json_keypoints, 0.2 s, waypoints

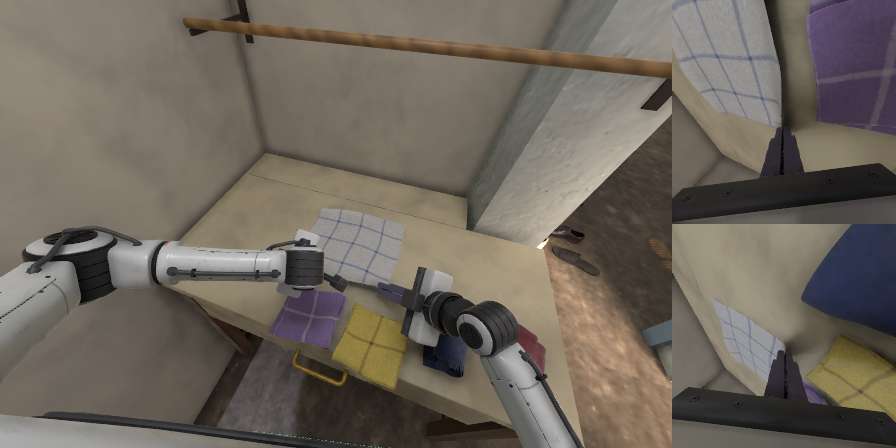R 436 -76 807, 55 45 -71, -84 24 -50, 2. L 497 155 807, 55 29 -78, -84 23 -50, 2. Base. Head 6 49. Camera 147 8 1356, 66 7 -75, 10 -100 0
{"right": {"points": [370.1, -130.4, 891.9, 444.7, -79.0, 812.4, 426.5, -73.9, 801.6]}, "left": {"points": [431.3, 119.7, 900.9, 487.9, 157.3, 801.3, 506.1, 152.3, 812.2]}, "base": [0.0, 0.0, 0.000], "head": [0.099, 0.850]}

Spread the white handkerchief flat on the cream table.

{"right": {"points": [384.9, -134.3, 899.7, 459.3, -83.2, 820.1, 442.7, -78.6, 810.0]}, "left": {"points": [447.0, 115.3, 908.2, 505.1, 152.7, 809.6, 521.8, 148.1, 819.8]}}
